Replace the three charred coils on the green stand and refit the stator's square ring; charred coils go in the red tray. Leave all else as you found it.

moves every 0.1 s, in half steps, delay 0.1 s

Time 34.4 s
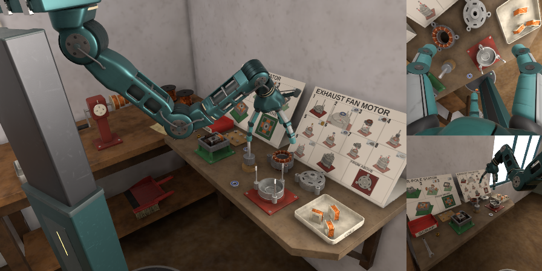C529 R551629476515599496452504412148t500416653i573542653m427542653e476604462

hold
R492500507
R483502518
R462504539504496499500
R438506564507490496500
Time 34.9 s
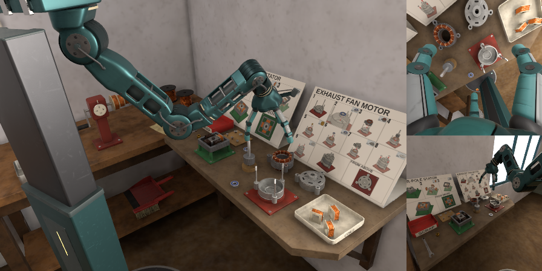C529 R547629480516599497453505412148t500416653i573542653m427542653e473607463

R420508580510486493500
R410510587512482492500
R409510590516478491500
R409510590517476488500
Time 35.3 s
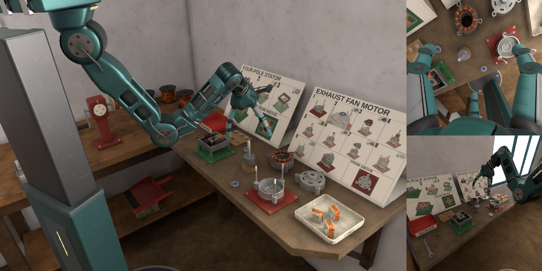C529 R529631498522597508465516408148t500416653i573542653m427542653e458616467

R409510590517476488500
R409510592517476486500
R409512592517476486500
R409512592516478484500
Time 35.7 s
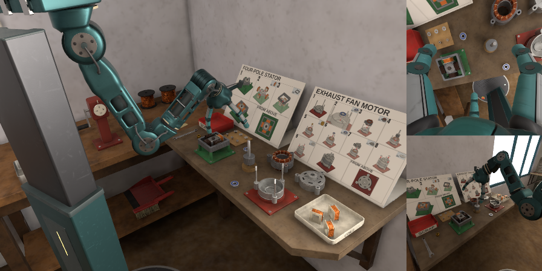C529 R511633518529593524484529406148t500416653i573542653m427542653e440622468

R414510586513480488500
R418508580511484488500
R434508565510488491500
R454506546506492494500
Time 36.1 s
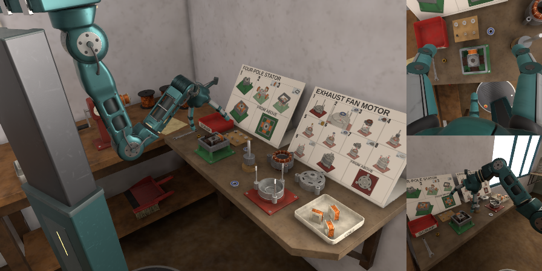C529 R494635535534588534498537407148t500416653i573542653m427542653e428624466

R474502529
R486502517502498499500
R494502508
hold
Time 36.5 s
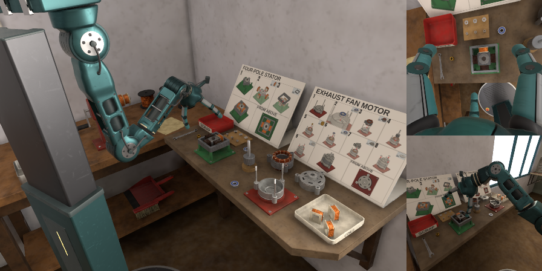C529 R490635540534587536500538408148t500416653i573542653m427542653e426624465

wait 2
R500498500
Re503508503
Re508516506
Re511522509
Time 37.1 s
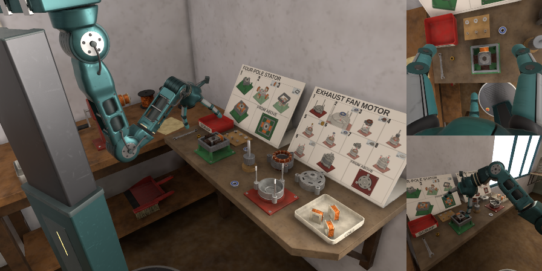C529 R490635540534587536500539408148t500416653i573542653m427542653e427626466

R500498500e514526512
Re517532515
Re520536517
Re523536520
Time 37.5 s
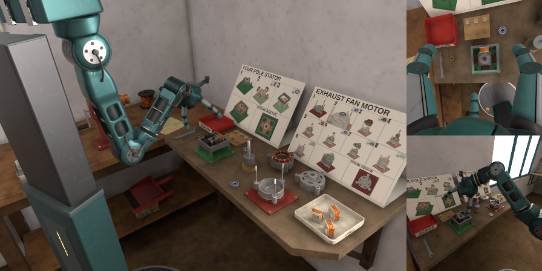C529 R490635540534587536500539408148t500416653i573542653m427542653e430632469

Re526536521
Re526534521
Re525532519
R500500500e522528518
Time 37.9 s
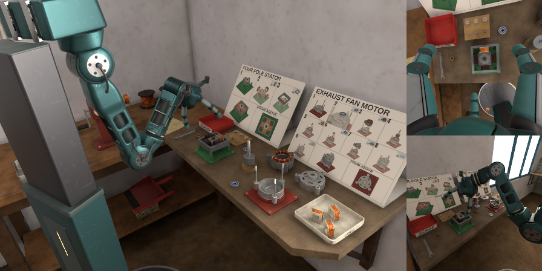C529 R490635540534587536500539408148t500416653i573542653m427542653e434638472

Re520524517
Re514518512
R500502500
Re506506505
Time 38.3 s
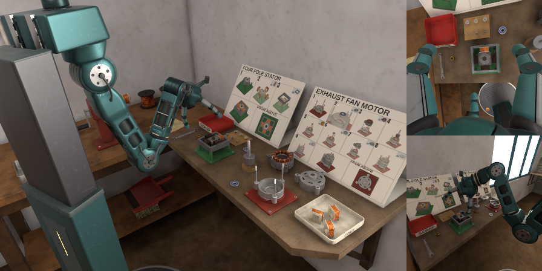C529 R490635540534587536500539408148t500416653i573542653m427542653e438643475

hold
hold
hold
hold
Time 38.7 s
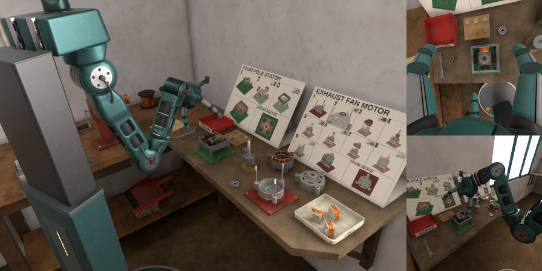C529 R490635540534587536500539408148t500416653i573542653m427542653e439644476

R504512501497500503500t500504500i497498500m503498500
R511524503494502508500t500505500i496498500m504498500
R519540507488506516500t500504500i496498500m504498500
R523550507482508522500t500503500i496498500m504498500
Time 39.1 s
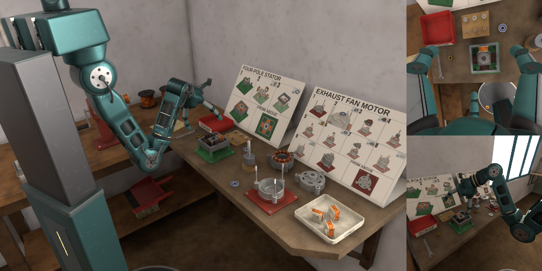C529 R492640540529590532496534406142t500421653i569540653m431540653e440643477

R526552509477508526500t500503500
R524552509475510527500t500499500i499500500m501500500
R523550507474510525500t500505502i492495502m508495502
R521552508476510524500t500501500i499500500m501500500
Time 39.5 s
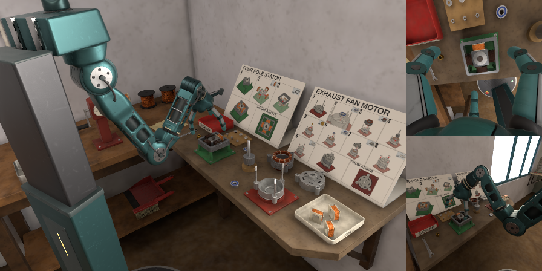C529 R496652541513598514485515402134t500423653i565537653m435537653e448639483

R518560505479510521500t500504501i496498501m504498501
R514566504483508518500t500509501i489494501m511494501
R509556501488504510500t500499499i503502499m497502499
R503540501
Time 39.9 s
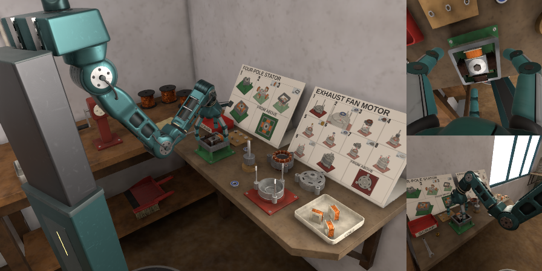C529 R499664542499600500478500402119t500430654i558533654m442533654e451637487

R500526500
R500516500
R500508500
hold
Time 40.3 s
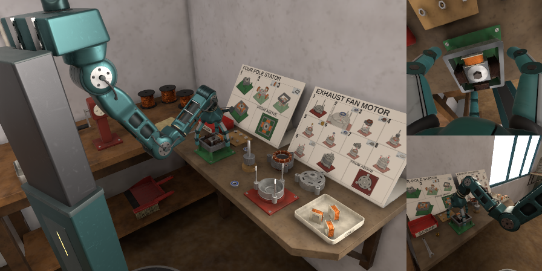C529 R499668542500600500478500402135t500424653i566538653m434538653e450638486

R500500500
hold
Rt500504500i498499500m502499500
Rt500510500i494496500m506496500
Rt500512500i490495500m510494500
Ri491495500m509495500
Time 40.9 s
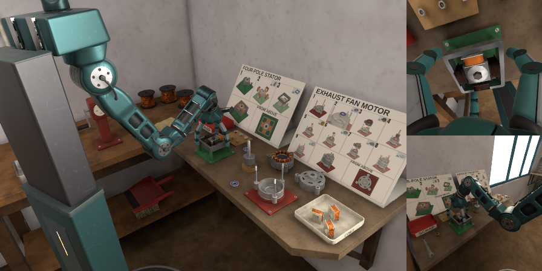C529 R499668542500600500478500402128t500429653i563536653m437536653e450638486

Rt500498501i498499501m502499501
Rt500509502i485491502m515491502
Rt500523501i470483499m530482499
Rt500529499i464479496m537479496
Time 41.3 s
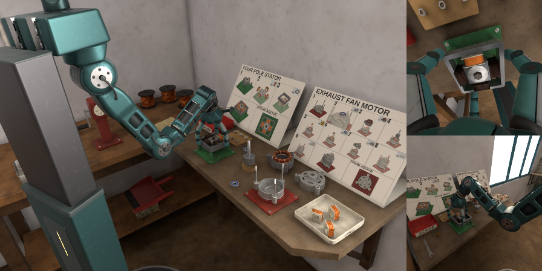C529 R499668542500600500478500402118t500432653i558533653m442533653e450638486

R500500500
R500490500m535479496
R500476500i465479496m535479496
R500458500i466479496
R498446501
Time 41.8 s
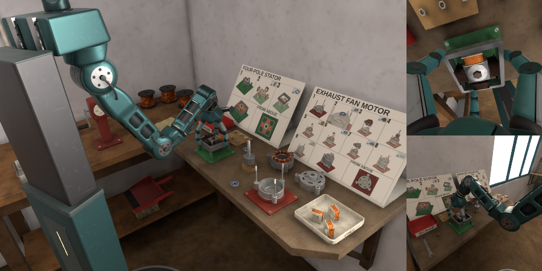C529 R499667542500600500478500402115t500433653i556532654m444533654e450638486

R493444504
R483452512500498500500i466479496m534479496
R460466527500494500500i466479496m534478496
R437476545500490500500i466479496m534478496
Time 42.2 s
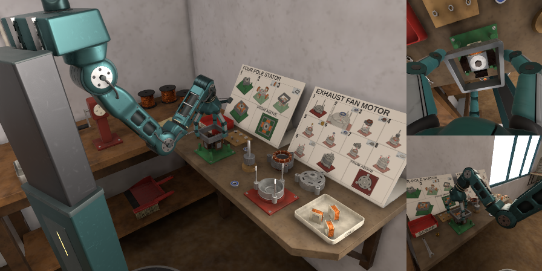C529 R497656544500600500479500402115t500433653i556532654m444533654e452635490

R416486558500484500500i466478496m534478496
R407496563500482500500i466478496m534478496
R413512557498482501500i466478496m534478496
R427528548501484502500i466478496m534478496
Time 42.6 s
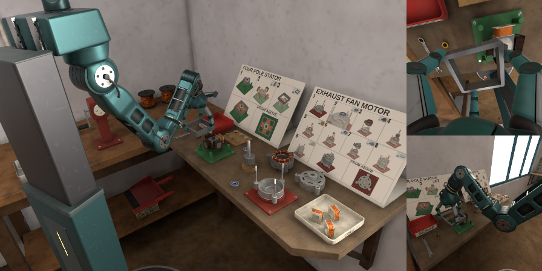C529 R479655556500600500490500400115t500433653i556532654m444533654e445636495

R446550536501484502500i466478496m534478496
R462566527500486500500i466478496m534477496
R477576514500488500500i466478496m534477496
R487576506503492501500i467477496m534477496
